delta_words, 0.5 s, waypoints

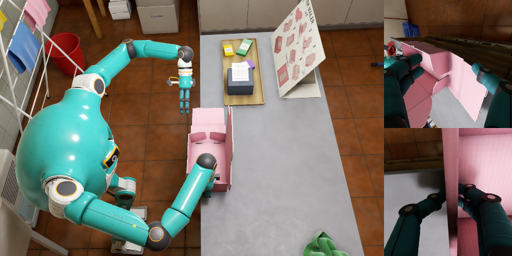R -32 1355 581, 0 100 1, 3 -1 100, 3, tips 0 -7 144, 12 13 146, -12 13 146. L -121 1273 927, -4 71 -71, 4 71 70, 79, tips 0 48 146, 12 -48 147, -12 -48 146. Base. Camera 1386, -6 84 54, 100 7 0

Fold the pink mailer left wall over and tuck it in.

R right 1 close 3t500519489i500486494m500484493 L right 13 down 11 away 46 tipaway 0 close 24t500489500i500514500m500515500 B500500500
